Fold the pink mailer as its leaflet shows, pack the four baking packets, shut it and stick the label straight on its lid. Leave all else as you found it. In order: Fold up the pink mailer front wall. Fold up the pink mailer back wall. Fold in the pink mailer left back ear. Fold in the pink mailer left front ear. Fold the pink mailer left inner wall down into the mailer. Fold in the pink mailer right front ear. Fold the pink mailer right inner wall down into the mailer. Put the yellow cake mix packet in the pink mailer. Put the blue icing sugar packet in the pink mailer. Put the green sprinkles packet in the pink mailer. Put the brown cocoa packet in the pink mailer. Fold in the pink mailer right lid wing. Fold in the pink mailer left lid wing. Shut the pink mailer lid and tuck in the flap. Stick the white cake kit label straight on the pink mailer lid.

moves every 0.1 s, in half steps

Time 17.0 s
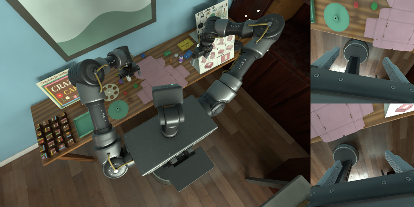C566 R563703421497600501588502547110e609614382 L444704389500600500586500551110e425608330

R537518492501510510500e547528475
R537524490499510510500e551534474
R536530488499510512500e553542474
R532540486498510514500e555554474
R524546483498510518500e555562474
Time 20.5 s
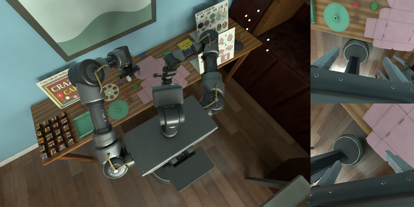C566 R495746387477596486498514599110e565656416 L444704388500600500586500551110e425608330

hold
hold
hold
hold
L500500500500458500493
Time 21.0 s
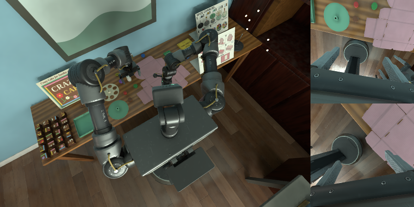C566 R496746388478597487498513599110e564655416 L444704388500600500586500552110e425608330

L500500500500414500487
L500500500500388500500
L498500500500386500481
L500500500500386500500
L500500498500388500493
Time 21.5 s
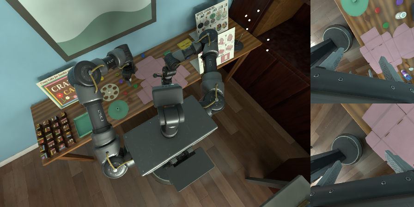C566 R496746388478597487498513599110e564655416 L444704389500600500509500600084e420612332

L500500498500388500500
L500500500500388500493
L500500500500386500500
L500500500500388500494
L500500500500388500500
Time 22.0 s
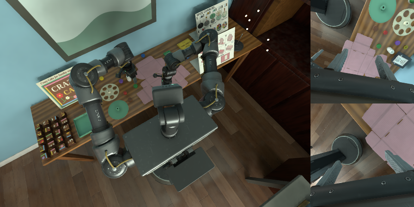C566 R496746388478597487498513599110e564655416 L444704389500600500424500565070e415618334

L500500498500388500493e493512505
L500500498500386500500e500502502
L500500498500386502493
L500500500500388500500e504498500
L500500500500388500494
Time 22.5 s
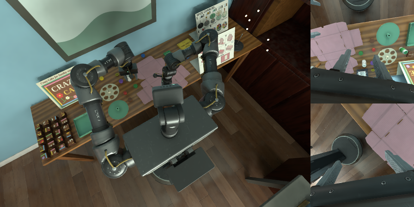C566 R496746388478597487498513599110e564655416 L444704389500600500403500475050e414621335

L498498500500386500500e502494498
L500500498500386500493e500502502
L500500500500388500500e502498500
L502500498500388500493e500504502
L500498500500386500500e502498500
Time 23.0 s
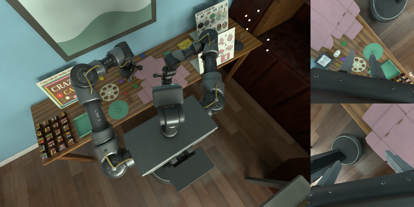C566 R496746388478597487498513599110e564655416 L444704388500600500466500406036e414620335

L500500500500386500494e500500500
L500500500500388500500e502496498
L497504494500394498500
L482526468501418494500e445518487
L465552439501448490500
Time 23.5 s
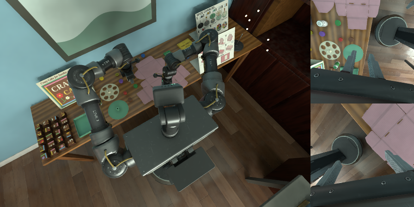C566 R496746388478597487498513599110e564655416 L442707385502600501546500411030e410622334

L453568420501466488500
L449570417502470486500
L451572418502470486500
L455570420504470486500
L457570420503472488500
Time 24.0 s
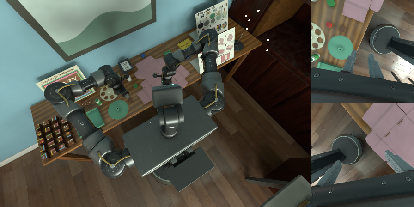C566 R495746388478597487498513599110e564655416 L430725365512599505568496426030e383635323

L457568420501472488500
L453568420502472486500
L451570420502470486500
L451572420502470486500
L457566424501472488500
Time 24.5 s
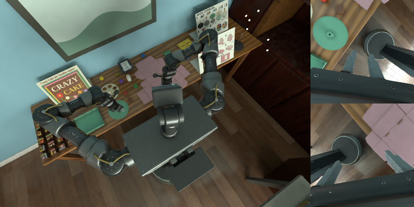C566 R495746388478597487498513599110e564655416 L419742346521597511583489445030e362652304

L472542450503482492500
L488516478
hold
L504500502
hold
